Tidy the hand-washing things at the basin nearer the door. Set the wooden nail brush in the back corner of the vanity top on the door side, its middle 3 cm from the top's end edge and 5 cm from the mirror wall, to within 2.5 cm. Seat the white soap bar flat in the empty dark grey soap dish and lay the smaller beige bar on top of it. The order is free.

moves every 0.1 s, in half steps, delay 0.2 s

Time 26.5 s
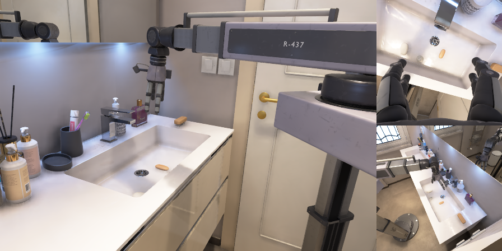C519 R470563503493599507502493600126t518426647i518574647m482574647r482426647e492502482

hold
R504500514503510500500t500506500i500494500m500494500r500506500
R512500538507526498500t500512500i500489500m500489500r500511500
R519498566513546495500t500511500i500489500m500489500r500511500
R526494588518562495500t500509499i500490499m500490499r500510499
R529490599523570499500t500506500i500489500m500489500r500511500
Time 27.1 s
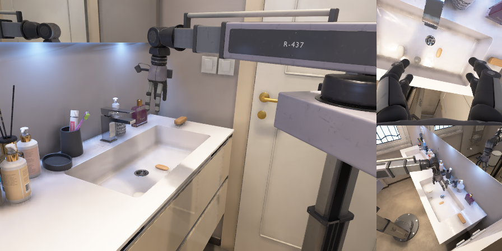C519 R472563509495599512516489598114t518435647i518565647m482565647r482435647e492502483

R531486606527576503500t500505500i500489500m500489500r500511500
R532484607530576506500t500505500i500488500m500488500r500512500
R531482606531572507500t500507500i500489500m500489500r500511500
R531478603533570511500t500508500i500489500m500489500r500511500
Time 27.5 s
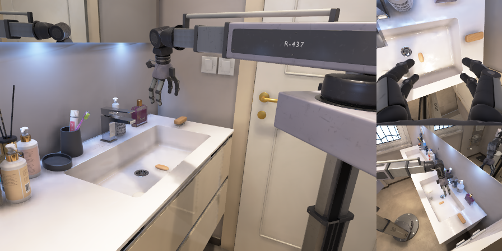C519 R478561531506596528562475574092t518444647i518552647m482552647r482448647e492502494

R531476606536570514500t500508500i500488500m500488500r500512500
R531472603536566517500t500509500i500495500m500495500r500505500
R531470603539564519500t500509500i500495500m500495500r500505500
R529468599539562522500t500509500
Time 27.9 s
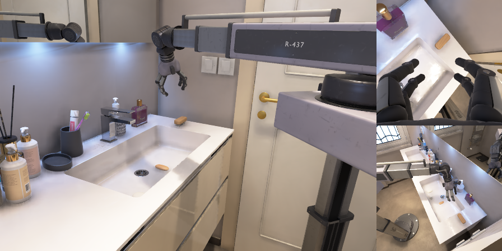C519 R485556554517588545592469526069t518453647i518538647m482538647r482462647e491502505

R530466600541560526500t500505500
R526466591538550524500t500501500
R522468577534542522500t500505499i500492498m500492498r500508498
R514478550523528516500t500502500i500499500m500499500r500501500
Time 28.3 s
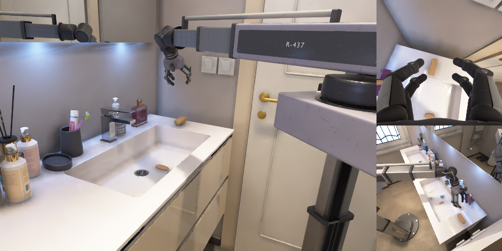C519 R492549576526576559596486476057t518463647i518535647m482535647r482465647e491502518

R508486526513516509500t500505499i500495499m500495499r500506499
R505494510506506503500t500500501i500504501m500504501r500497501
Rt500499500
R500500500
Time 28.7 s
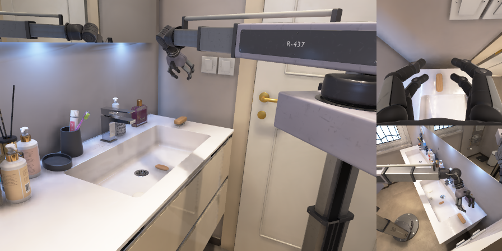C519 R495545586530570564590500457049t518467646i518531646m482531646r482469646e491502526

Rr500498500
hold
R500504500
R500512500e499512499
R500522500e499524499
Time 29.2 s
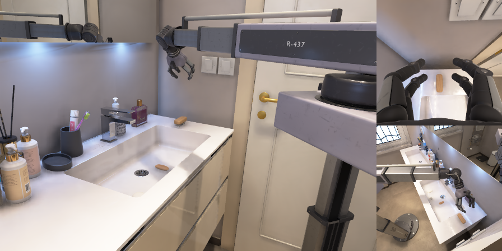C519 R495545586530570565591500458054t518465646i518535647m482535647r482466647e491502526

R500534500e500534500
R500546500e499542501
R500554500e502546504
R500558500e500544506
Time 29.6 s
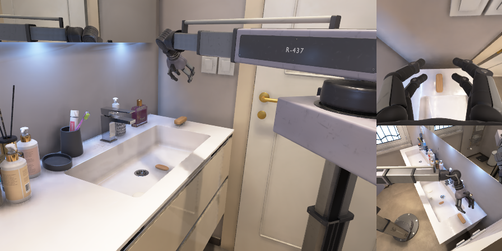C519 R495549586530570565591500458054t518465646i518535647m482535647r482465647e491506526

R500554500e500544503
R500552500e500544503
R500550500e500544500
R500552500e500544503
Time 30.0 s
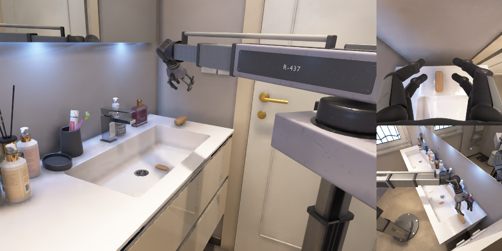C519 R495560586530571563591500458054t518465646i518535647m482535647r482465647e491516526

R500552500e500544500
R500550500e500544500
R500552500e500544500
R500554500e500544503
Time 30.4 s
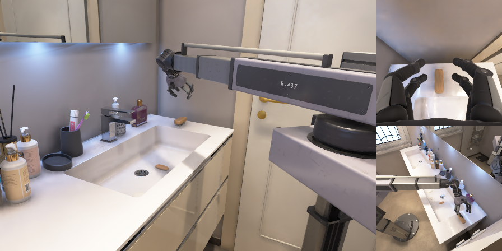C519 R495570586530571564591500458054t518465646i518535647m482535647r482465647e491526526

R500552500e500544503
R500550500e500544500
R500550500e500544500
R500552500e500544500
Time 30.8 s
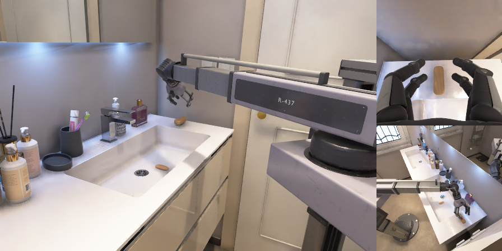C519 R495580586530571563591500458054t518465646i518535647m482535647r482465647e491536526

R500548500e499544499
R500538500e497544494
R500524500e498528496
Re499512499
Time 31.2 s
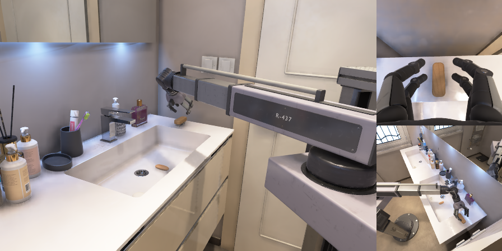C519 R495590586530571564591500458054t518465646i518535647m482535647r482465647e491546526

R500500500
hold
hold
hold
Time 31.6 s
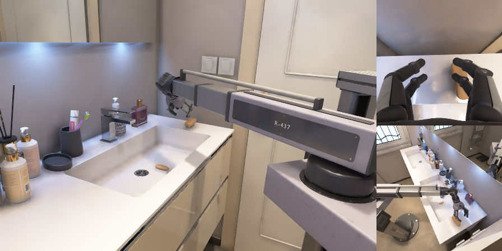C519 R495593586530570565591500458054t518465646i518535647m482535647r482465647e491550526

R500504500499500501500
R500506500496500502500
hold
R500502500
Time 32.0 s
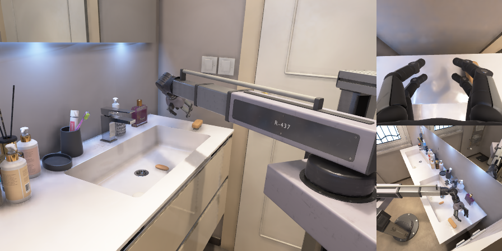C519 R495593586530570564591500458054t518465646i518535647m482535647r482465647e491550526

hold
hold
R519500491500498500500
R540498480503494500500
R563496466503488500500
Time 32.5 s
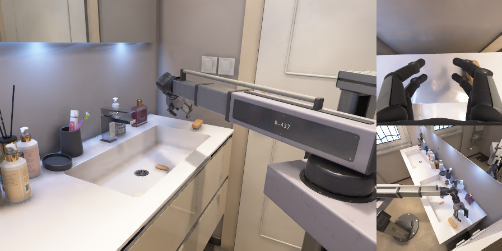C519 R495594586530571563591500458054t518465646i518535647m482535647r482465647e491550527

R574498460501484499500
R574498460501486499500
R559498467503490500500
R536498478
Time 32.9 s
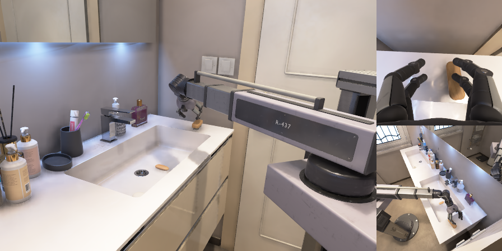C519 R509593578524571567594500466054t518465646i518535647m482535647r482465647e505550518

R515500492500498500500
R504502498
hold
R500500500
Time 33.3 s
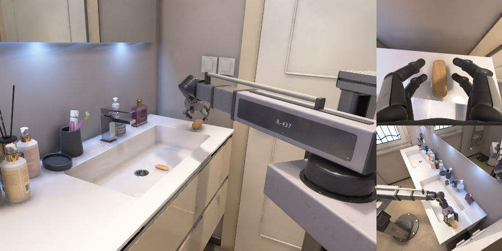C519 R516593575522570568595500470054t518465646i518535647m482535647r482465647e515550511

hold
hold
R500510503494500500500
R500520506486500504500
R502528507481500507500
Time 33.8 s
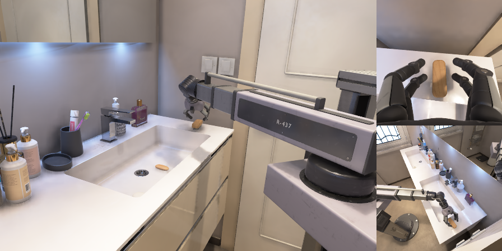C519 R516593575522570568595500470054t518465646i518535647m482535647r482465647e515550511

R502528507479500508500
R502526507482500505500
R500518506486500504500
R500510503
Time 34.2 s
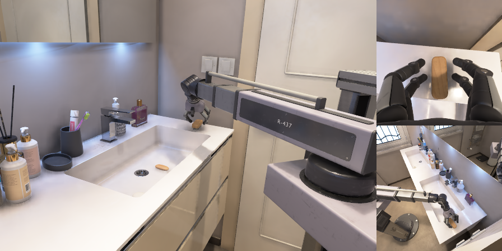C519 R516599576518580557595500470054t518465646i518535647m482535647r482465647e517550518

hold
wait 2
Rt500505500i500494500m500494500r500506500
Rt500511500i500488500m500488500r500511500
Rt500512500i500488500m500488500r500512500
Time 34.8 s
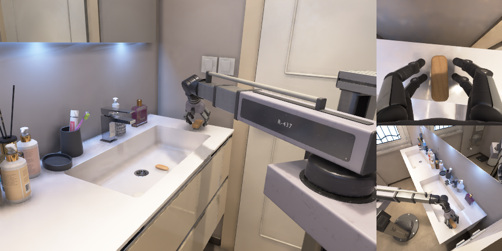C519 R516601576517583554595500470054t518465646i518535647m482535647r482465647e517550521

Rr500507500
Rt500504499i500492498m500492498r500508498
Rt500508497i500486495m500484495r500515495
Rt500513494i500479491m500476490r500524490
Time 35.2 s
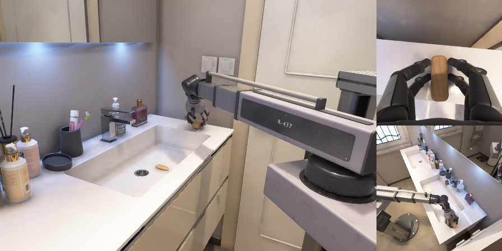C519 R516601576517583554595500469031t518477646i518523647m482525647r482475647e517550521

Rt500512495i500482492m500475490r500525490
Rt500507498i500490496r500524491
Rt500502500i500498500
Rt500498501i500503502m500480493r500520493
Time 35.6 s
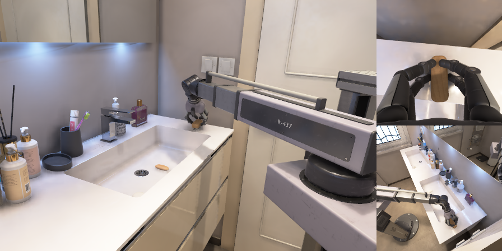C519 R516601576517583554595500469000t518489641i518504639m482523646r482477646e517550521

Rt500491503i500511504m500490497r500510497
Rt500490503i500514505m500494498r500507498
Rt500497501i500504502m500486496r500514496
R500494497503500500500t500508497i500490496m500477491r500523492
R500486497511500497500t500510497i500486494m500476491r500524491
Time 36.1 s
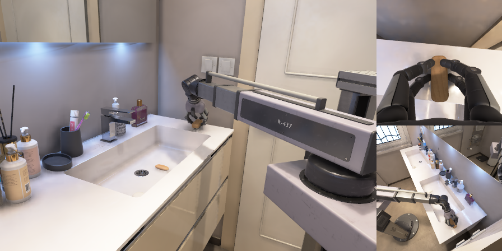C519 R516601576517583554595500469013t518482644i518512643m482524646r482476646e517550521

R487478505518498495500m500476491
R467474519519494493500t500502499i500497499
R451478534515484495500t500497501i500503502m500481494r500518494
R444488541507472498500t500491503i500513505m500492498r500508498
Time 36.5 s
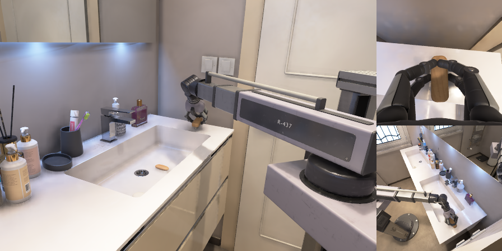C519 R515598577519578560595500470000t518490642i518503639m482523646r482477646e516550518

R444496541503464500500t500490503i500514505m500494498r500506498
R447498538501460501500t500498501i500504501m500486496r500513496
R451500536500460500500t500508497i500490495m500478492r500522492
R455500535500460500500t500510496i500486494m500476491r500524491
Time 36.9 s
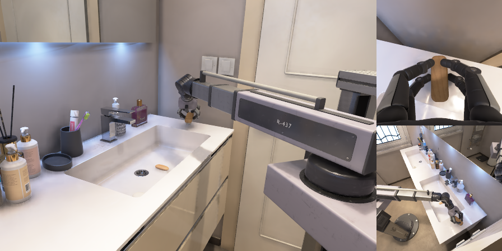C519 R504595585509573567599500488015t518482644i518513644m482524646r482476646e511550522

R458500532499462501500m500476491
R459500530499462501500t500502499i500496499
R459500530500460500500t500500501i500500501m500477491r500522491
R460498529500460500500t500494503i500508504m500486496r500513496
